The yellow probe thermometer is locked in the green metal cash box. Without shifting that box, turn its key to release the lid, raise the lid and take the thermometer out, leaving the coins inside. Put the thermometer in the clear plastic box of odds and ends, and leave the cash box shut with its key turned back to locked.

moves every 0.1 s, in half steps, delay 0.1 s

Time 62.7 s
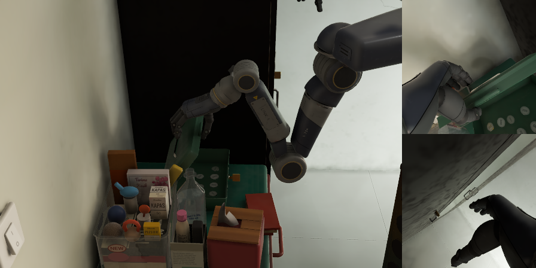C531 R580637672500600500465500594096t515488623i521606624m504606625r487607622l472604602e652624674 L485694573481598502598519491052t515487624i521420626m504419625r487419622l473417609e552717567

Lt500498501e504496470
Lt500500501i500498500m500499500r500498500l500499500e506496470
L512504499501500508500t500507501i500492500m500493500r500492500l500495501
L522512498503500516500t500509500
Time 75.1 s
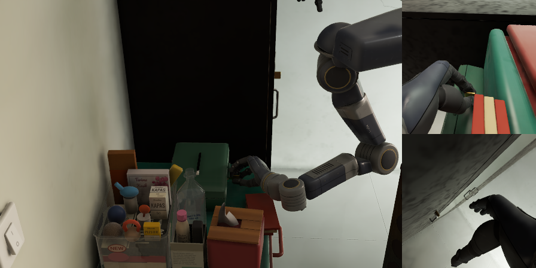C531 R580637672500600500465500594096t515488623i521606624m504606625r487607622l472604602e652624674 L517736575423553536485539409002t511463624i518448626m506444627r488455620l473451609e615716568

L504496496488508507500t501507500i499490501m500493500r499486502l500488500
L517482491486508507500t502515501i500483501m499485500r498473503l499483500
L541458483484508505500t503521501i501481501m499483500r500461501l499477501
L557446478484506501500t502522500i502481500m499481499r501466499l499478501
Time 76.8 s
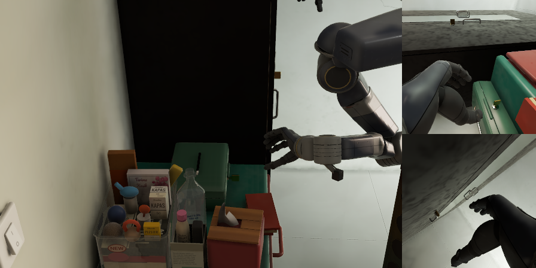C531 R580637672500600500465500594096t515488623i521606624m504606625r487607622l472604602e652624674 L540713567426562526475511404062t515492624i521415625m504414625r488414622l472411609e626709567

hold
hold
hold
hold
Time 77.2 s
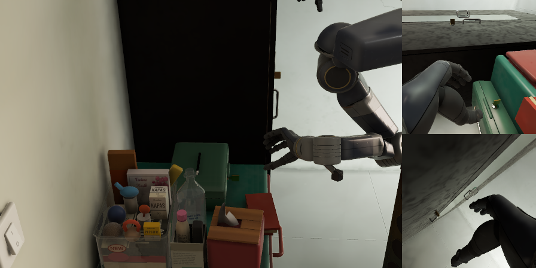C531 R580637672500600500465500594096t515488623i521606624m504606625r487607622l472604602e652624674 L539713567426562526476511404062t515492624i521415625m504414625r488414622l472411609e625709567

hold
hold
hold
hold
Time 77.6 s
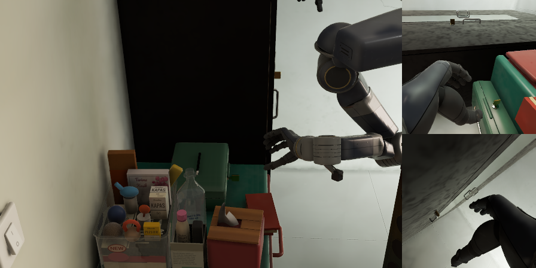C531 R580637672500600500465500594096t515488623i521606624m504606625r487607622l472604602e652624674 L539713567426562526476511404062t515492624i521415625m504414625r488414622l472411609e625709567

hold
hold
hold
hold
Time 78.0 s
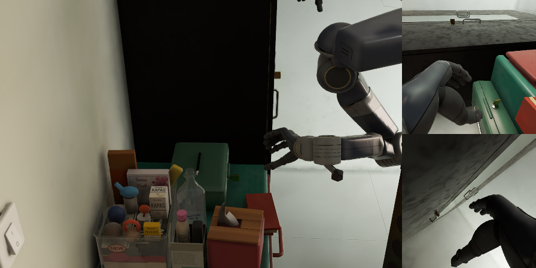C531 R580637672500600500465500594096t515488623i521606624m504606625r487607622l472604602e652624674 L539713567426562526476511404062t515492624i521415625m504414625r488414622l472411609e625709567

done
